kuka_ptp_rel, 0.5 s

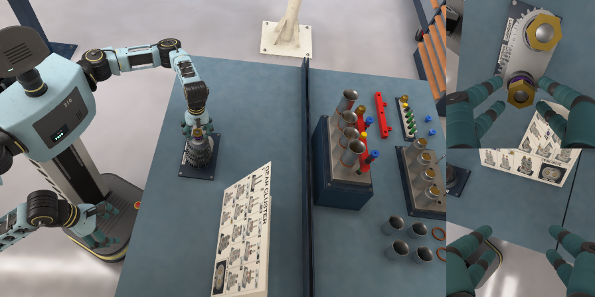R joints 76 61 -47 110 91 -90 96, 502 -218 1165, 37 34 -86, 66 -75 -1, 70, tips 19 -43 130, 19 43 131, -19 43 131, -19 -42 131. L joints 87 52 -73 96 90 -105 -96, 497 253 1073, 0 -1 -100, 76 65 0, 42, tips 19 29 131, 19 -30 131, -19 -29 131, -19 29 131. Torso joints 729. Base. Camera 930 -373 2113, -25 49 -83, 87 50 3

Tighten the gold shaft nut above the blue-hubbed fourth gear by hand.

R: PTP_REL {A1 0.13, A2 -0.09, A3 0.02, A4 -0.10, A5 0.03, A6 -0.13, A7 0.01}
R: GRIP(70.1)
L: PTP_REL {A1 -0.32, A2 -0.14, A3 0.56, A4 0.04, A5 -0.54, A6 -0.49, A7 58.78}
L: GRIP(31.8)
L: SET_thumb({thumb_x -1.0, thumb_y -3.6, thumb_z -0.7})
L: SET_index({index_x 0.0, index_y 4.9, index_z 0.1})
L: SET_middle({middle_x 0.0, middle_y 5.5, middle_z -0.1})
L: SET_ring({ring_x 0.0, ring_y -5.0, ring_z -0.1})
SET_torso({t1 -0.8})
